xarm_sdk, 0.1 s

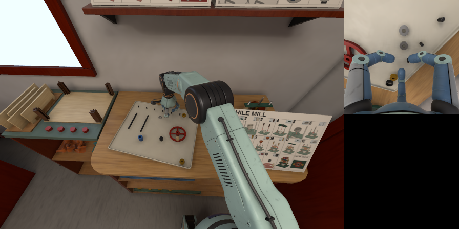R 598 265 44, 1 0 -100, 98 -18 1, 33, tips 0 -25 132, 21 12 133, -21 12 133. Base. Camera 46 214 701, 63 3 -77, 5 -100 0
arm.set_servo_cartesian([598.4, 264.6, 44.2, 179.7, -0.1, 79.9])
arm.set_gripper_position(196)
arm.move_thumb(0.0, -24.8, 132.5)
arm.move_index(20.8, 12.1, 132.6)
arm.move_middle(-21.1, 12.2, 132.8)
base.move(0.0, 0.0, 0.0)

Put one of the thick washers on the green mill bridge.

arm.set_servo_cartesian([598.2, 283.5, 29.5, 179.7, -0.1, 79.3])
arm.set_gripper_position(197)
arm.move_thumb(0.0, -24.6, 132.4)
arm.move_index(20.6, 12.6, 132.7)
arm.move_middle(-20.8, 12.3, 132.9)
base.move(0.0, 0.1, 0.0)
